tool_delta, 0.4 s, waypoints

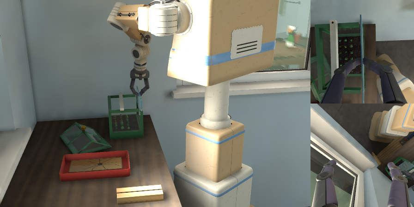R 336 268 1826, 0 100 0, -66 0 -75, 126, tips 0 -74 146, 0 74 147. L -87 552 1687, -7 95 29, 99 3 15, 0, tips 0 7 145, 0 -6 146. Base. Camera 1490, 0 34 94, 100 1 0

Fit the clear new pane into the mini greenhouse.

L484502554500502500500t500481489i500529482 B500500500
